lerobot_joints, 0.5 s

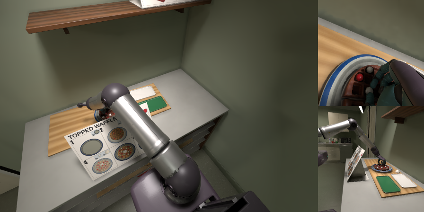R joints -16 68 8 61 -60 36 88, 732 170 40, 0 0 -100, 90 -43 0, 3, tips 18 34 106, 18 59 108, 7 44 66, -10 41 60, -21 40 54. Torso joints 746. Base. Camera 11 117 808, 56 -32 -76, -49 -87 0
{"j1.pos": -15.9, "j2.pos": 68.5, "j3.pos": 7.7, "j4.pos": 61.2, "j5.pos": -60.3, "j6.pos": 36.2, "j7.pos": 88.4, "grip.pos": 3, "thumb_x.pos": 17.6, "thumb_y.pos": 33.6, "thumb_z.pos": 106.1, "index_x.pos": 18.2, "index_y.pos": 58.6, "index_z.pos": 107.7, "middle_x.pos": 6.5, "middle_y.pos": 43.9, "middle_z.pos": 66.1, "ring_x.pos": -9.8, "ring_y.pos": 40.7, "ring_z.pos": 59.7, "little_x.pos": -21.2, "little_y.pos": 40.2, "little_z.pos": 54.2, "t1.pos": 745.9, "forward.pos": 0.0, "left.pos": 0.0, "turn_left.pos": 0.0}

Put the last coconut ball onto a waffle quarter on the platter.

{"j1.pos": -15.9, "j2.pos": 68.4, "j3.pos": 7.7, "j4.pos": 61.2, "j5.pos": -60.3, "j6.pos": 36.1, "j7.pos": 88.4, "grip.pos": 6, "thumb_x.pos": 17.5, "thumb_y.pos": 30.3, "thumb_z.pos": 106.6, "index_x.pos": 17.3, "index_y.pos": 62.3, "index_z.pos": 107.7, "middle_x.pos": 6.5, "middle_y.pos": 43.9, "middle_z.pos": 66.6, "ring_x.pos": -9.7, "ring_y.pos": 39.9, "ring_z.pos": 59.6, "little_x.pos": -21.3, "little_y.pos": 40.2, "little_z.pos": 55.0, "t1.pos": 745.9, "forward.pos": 0.0, "left.pos": 0.2, "turn_left.pos": 0.0}
